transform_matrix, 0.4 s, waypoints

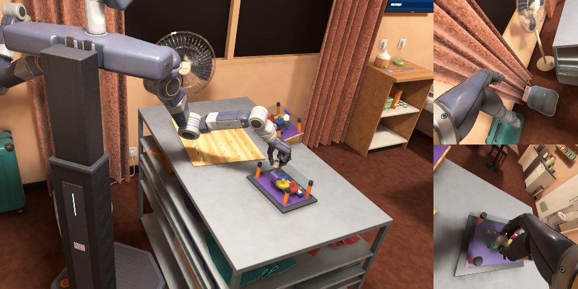R 267 -638 117, 0 -1 -100, 38 -92 0, 18, tips 15 29 124, 24 63 126, 6 61 125, -10 43 56, -22 42 51. L 367 495 325, 0 0 -100, -100 0 0, 96, tips 15 12 123, 21 -106 124, 4 -106 125, -13 -107 122, -28 -104 102. Base. Camera -1013 -669 924, 84 19 -52, 28 -96 10
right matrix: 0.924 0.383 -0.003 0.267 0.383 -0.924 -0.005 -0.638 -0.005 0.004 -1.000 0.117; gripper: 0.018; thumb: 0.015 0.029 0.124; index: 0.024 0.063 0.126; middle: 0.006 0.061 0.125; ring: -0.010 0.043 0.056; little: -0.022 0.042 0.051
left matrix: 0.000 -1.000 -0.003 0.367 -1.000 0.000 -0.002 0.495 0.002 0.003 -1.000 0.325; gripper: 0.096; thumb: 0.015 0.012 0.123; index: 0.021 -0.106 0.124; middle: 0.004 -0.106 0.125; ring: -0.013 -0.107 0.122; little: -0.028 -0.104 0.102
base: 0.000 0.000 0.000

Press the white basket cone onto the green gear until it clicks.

right matrix: 0.924 0.383 -0.003 0.267 0.383 -0.924 -0.005 -0.636 -0.004 0.004 -1.000 0.113; gripper: 0.003; thumb: 0.019 0.054 0.115; index: 0.021 0.046 0.120; middle: 0.006 0.051 0.120; ring: -0.010 0.042 0.056; little: -0.021 0.041 0.051
left matrix: 0.000 -1.000 -0.002 0.367 -1.000 0.000 -0.002 0.495 0.002 0.002 -1.000 0.325
